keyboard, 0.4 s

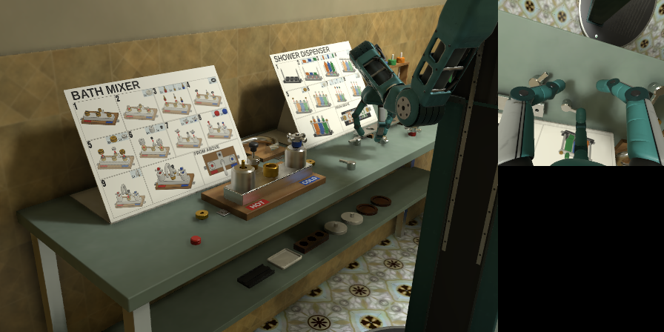R 375 467 1403, 0 100 0, -86 0 -51, 57, tips 0 -37 152, 31 18 152, -32 19 153. Base. Camera 526, 0 38 92, 100 -1 0

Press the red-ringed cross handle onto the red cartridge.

> x1 B -115 0 -0.3
